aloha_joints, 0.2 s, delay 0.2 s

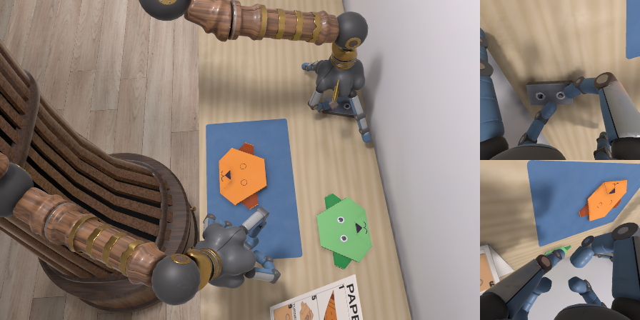R joints 18 -7 11 108 40 -89 -71, 555 -309 109, 44 47 -76, 53 55 64, 15, tips 0 0 179, 34 0 132, 0 34 132, -34 0 132. L joints -30 48 60 40 -42 -74 23, 790 111 22, 0 0 -100, -88 -48 0, 27, tips 0 23 163, 146 0 158, 0 -23 163, -143 0 161. Torso joints 559. Base. Camera 579 -626 1077, -5 47 -88, 100 -2 -6
[-0.518, 0.833, 1.042, 0.696, -0.730, -1.290, 0.408, 0.14, 0.000, 0.023, 0.163, 0.146, 0.000, 0.158, 0.000, -0.023, 0.163, -0.143, 0.000, 0.161, 0.317, -0.125, 0.184, 1.889, 0.697, -1.554, -1.247, 0.08, 0.000, 0.000, 0.179, 0.034, 0.000, 0.132, 0.000, 0.034, 0.132, -0.034, 0.000, 0.132, 0.559, 0.000, 0.000, 0.000]

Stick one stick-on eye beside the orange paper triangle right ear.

[-0.500, 0.834, 1.035, 0.655, -0.733, -1.260, 0.421, 0.14, 0.000, 0.023, 0.163, 0.147, 0.000, 0.157, 0.000, -0.023, 0.163, -0.147, 0.000, 0.157, 0.317, -0.125, 0.184, 1.888, 0.697, -1.554, -1.247, 0.08, 0.000, -0.001, 0.179, 0.035, 0.000, 0.132, 0.000, 0.034, 0.132, -0.034, 0.000, 0.132, 0.559, 0.000, 0.000, 0.000]
